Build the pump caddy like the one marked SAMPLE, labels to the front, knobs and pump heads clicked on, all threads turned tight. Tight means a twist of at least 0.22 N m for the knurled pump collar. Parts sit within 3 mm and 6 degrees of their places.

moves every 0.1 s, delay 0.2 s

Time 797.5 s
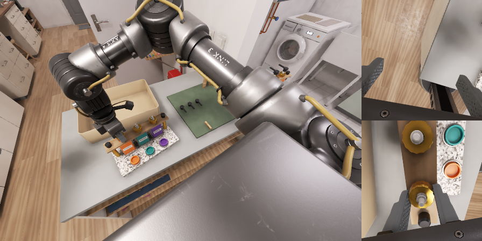C554 R440620316501600500565499424034e491528339 L361589277500600500582500557110e366505217 E466553

R500501500500561501500e502501502
R500501500501561501500e501501501
R500501500500557500500
R500501500500538500500
hold
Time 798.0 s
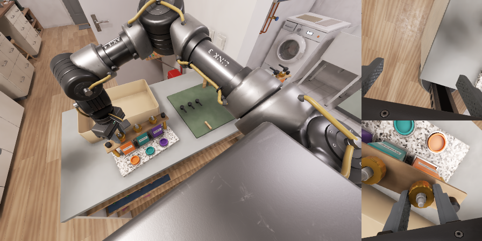C554 R440620316500600500469500405034e492529340 L361589277500600500582500557110e366505217 E466553

R500500500500504500500
hold
hold
R500500500500500501510
R500500500501496501508
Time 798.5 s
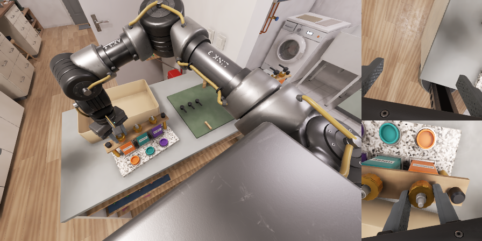C554 R440620316500600499447500415034e492531341 L361589277500600500582500557110e366505217 E466553

R500500500501477500500e499493497
R500500500500456500500
R500500500500443500500e499485494
R500500500500439500500
R501500500500438500500
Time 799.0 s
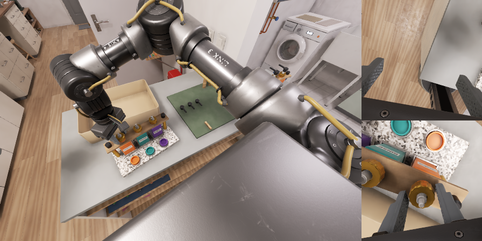C554 R439621316500600500481500402042e492529340 L361589277500600500582500557110e366505217 E466553

R501499500500439500500
R501499499500440500500e499485492
R500500500500439500500
R500500500500439500500
R500500500500439500500e498486491
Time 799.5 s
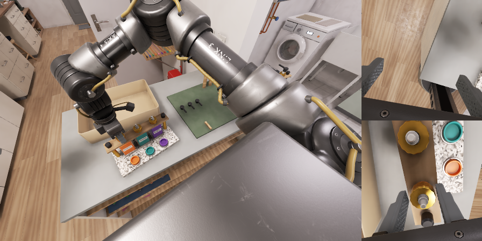C554 R440620316500600500574500433042e491522336 L361589277500600500582500557110e366505217 E466553

R500499500500440500500
R500500500500440500500
R500500500500440500500e497487489
R501500500500439500500e499492494
R501499499500439500500e500496498
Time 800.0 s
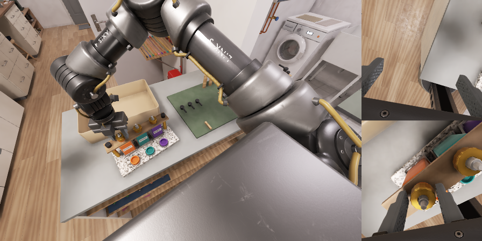C554 R440621316501600500596499528042e490516332 L361589277500600500582500557110e366505217 E466553

R500500500500439500500e501501502
R500500500500439500500
R500500500500439500500e501499500
R500499500500439500500
R500500500500439500500e501502502
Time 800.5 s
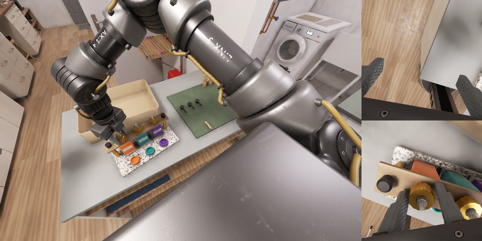C554 R440621316501600500527499596042e489514330 L361589277500600500582500557110e366505217 E466553

R501500500500439500500
R501500500499439500500e501502503
R500500500500438500500e501502503
R500500500500439500500e501502502
R500500500500439500500e500501500
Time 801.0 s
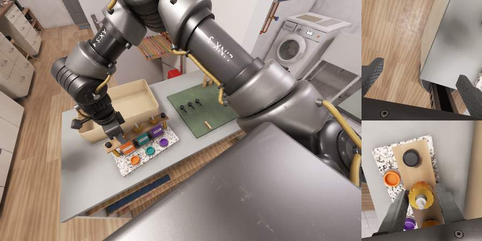C554 R440621316500600500432500573042e489513330 L361589277500600500582500557110e366505217 E466553

R500499500500439500500e500499499
R500500500500439500500
R501500500500443500500
R501500500500462500500
R500499500500483500500
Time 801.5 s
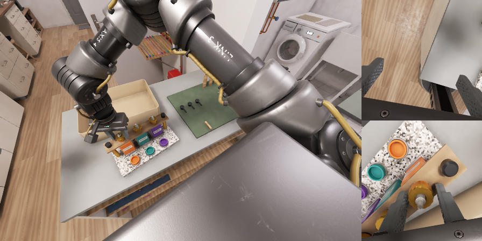C554 R440621316500600500402500480042e489513330 L361589277500600500582500557110e366505217 E466553

hold
R500500500500500500484
hold
hold
hold
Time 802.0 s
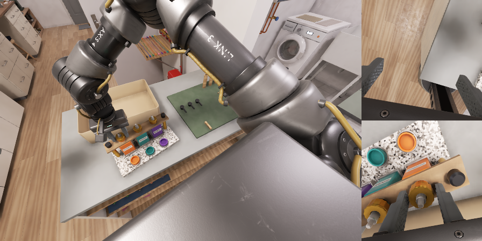C554 R440620316500600500410500457035e489511328 L361589277500600500582500557110e366505217 E466553

R500500499500504500500
R500500499500523500500
R500500500500544500490
R500500500500557500500
R500500500499560500500
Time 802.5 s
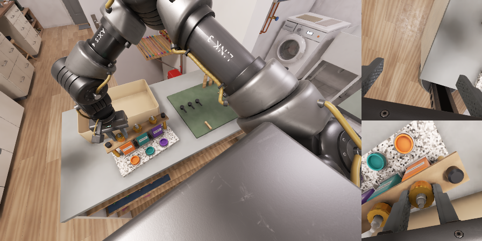C554 R440620316500600501403500475034e489512328 L361589277500600500582500557110e366505217 E466553

R500500500500561501500
R500500500500562501500
R500500500500561501500e503512509
R500500500500561501500
R499500500500561500500
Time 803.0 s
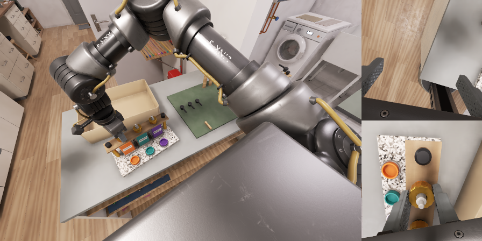C554 R440620316501600501427500568034e490518334 L361589277500600500582500557110e366505217 E466553

R499500500500561500500
R500500500500561501500
R500500500500561501500
R500500500500561500500e502510506
R500500500500561500500
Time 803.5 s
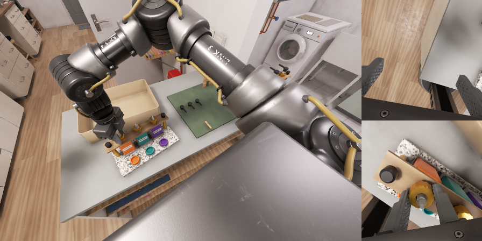C554 R440620316500600500520500598034e491525338 L361588277500600500582500557110e366505217 E466553

R500500500501561500500e500502501
R500500500501561500500
R500500500500561500500e500500500
R500500500500562500500e501498500
R500500500500561500500
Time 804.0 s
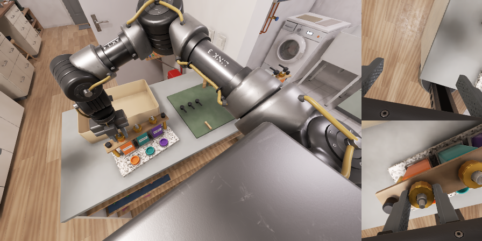C554 R440621316501600500594499534034e491529340 L361589277500600500582500557110e366505217 E466553

R500500500500561500500e501500501
R499500500500561501500
R499500500500561501500e500497499
R500500500500561500500e501498500
R500500500500561500500
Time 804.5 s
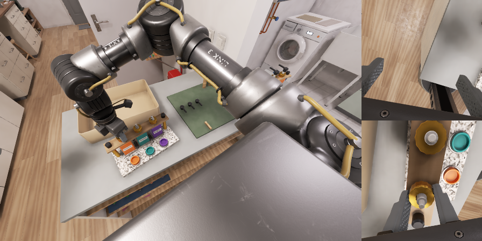C554 R440621316500600499578500438034e492529340 L361589277500600500582500557110e366505217 E466553

R500499500500562500500e500500500
R500500500500562500500
R500499500500562500500e500506502
R500500500501558500500e500506502
R500500501500539500500
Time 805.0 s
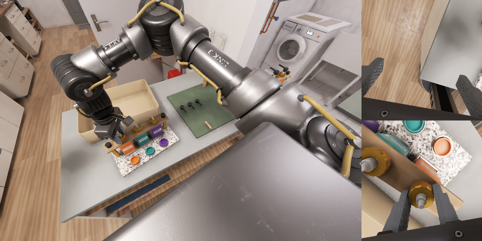C554 R440621316500600499487500401034e492530340 L361589277500600500582500557110e366505217 E466553

hold
hold
R500499500
hold
hold
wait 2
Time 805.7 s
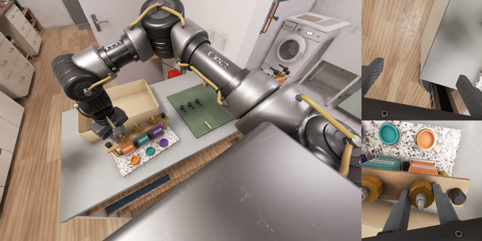C554 R440621316500600499446499416034e492532341 L361589277500600500582500557110e366505217 E466553

R500499499
hold
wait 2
R500499500501500501510
R500499500501497501508
R500499500500478500500e500491497
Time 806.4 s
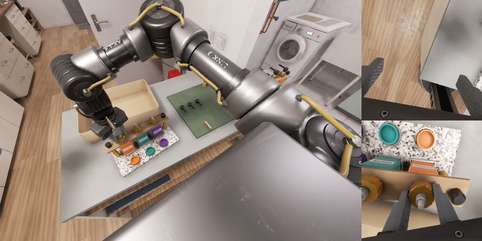C554 R440621316500600500446500416034e492531341 L361589277500600500582500557110e366505217 E466553

R500500500500456500500
R500501500500442500500
R500500500500439500500
R501500500500440500500e499487494
R501500500500439500500
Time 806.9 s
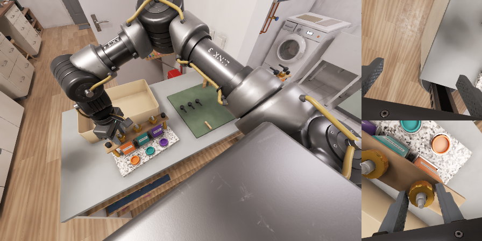C554 R440621316499600500501500400042e492528339 L361589277500600500582500557110e366505217 E466553

R500500500500439500500
R500499499500439500500e498486492
R500499500500439500500
R501500500500439500500
R500500500500440500500e497487490
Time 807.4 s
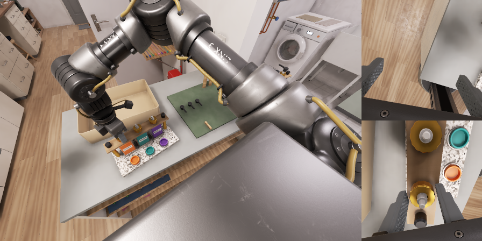C554 R440621315500600499586500449042e491522336 L361589277500600500582500557110e366505217 E466553

R500500500500439500500
R500499500500439500500
R501500500500439501500
R501500499500440500500e499494495
R501500500500440500500e499499499
